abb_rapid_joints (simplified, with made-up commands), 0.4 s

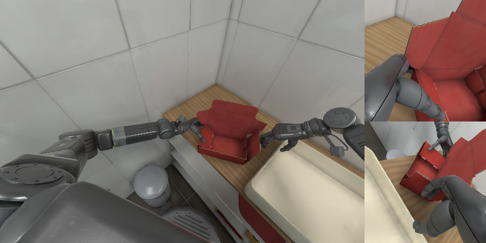R joints 59 44 -62 77 102 -75 -69, 487 -214 918, 0 -1 -100, -3 100 -1, 55, tips 15 13 124, 24 81 126, 6 84 125, -10 40 66, -22 39 59. L joints 34 43 -64 92 47 -12 73, 495 78 859, 6 -84 -54, -100 -8 2, 96, tips 21 10 123, 21 -97 126, 4 -106 125, -12 -107 122, -28 -105 102. Torso joints 362. Base. Head 22 50. Camera 65 28 1449, 59 24 -77, 38 -93 0
T_ROB_R: MoveAbsJ [59.2,44.4,-62.2,77.3,101.7,-74.7,-68.8], v10, fine, tool0;
T_ROB_R: g_MoveTo 54.6;
T_ROB_R: Set_thumb [15.1,12.7,124.2];
T_ROB_R: Set_index [23.6,80.8,125.6];
T_ROB_R: Set_middle [6.3,83.7,125.4];
T_ROB_R: Set_ring [-9.8,40.2,65.8];
T_ROB_R: Set_little [-21.7,39.2,59.3];
T_ROB_L: MoveAbsJ [34.2,43.1,-63.8,92.0,47.3,-12.3,73.2], v10, fine, tool0;
T_ROB_L: g_MoveTo 96.0;
T_ROB_L: Set_thumb [21.1,10.0,122.9];
T_ROB_L: Set_index [20.9,-97.1,126.0];
T_ROB_L: Set_middle [3.8,-106.3,125.1];
T_ROB_L: Set_ring [-12.0,-106.6,121.9];
T_ROB_L: Set_little [-28.2,-104.5,102.1];
Set_torso [362.0];
Set_base [0.0,0.0,0.0];
Set_head [22.1,50.1];

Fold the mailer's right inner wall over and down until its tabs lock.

T_ROB_R: MoveAbsJ [57.2,41.2,-59.9,76.0,105.6,-74.3,-72.4], v100, fine, tool0;
T_ROB_R: g_MoveTo 54.2;
T_ROB_R: Set_thumb [15.2,12.5,124.2];
T_ROB_R: Set_index [23.6,81.0,125.6];
T_ROB_R: Set_middle [6.3,81.8,125.4];
T_ROB_R: Set_ring [-9.9,40.3,65.9];
T_ROB_R: Set_little [-21.5,39.1,59.4];
T_ROB_L: MoveAbsJ [34.1,42.9,-64.0,91.4,46.9,-12.0,72.8], v10, fine, tool0;
T_ROB_L: g_MoveTo 93.3;
T_ROB_L: Set_thumb [14.0,8.1,122.9];
T_ROB_L: Set_index [19.9,-95.7,127.0];
T_ROB_L: Set_middle [3.7,-105.6,125.0];
T_ROB_L: Set_little [-28.1,-104.7,102.3];
Set_base [-0.1,0.0,0.0];
Set_head [22.2,50.1];
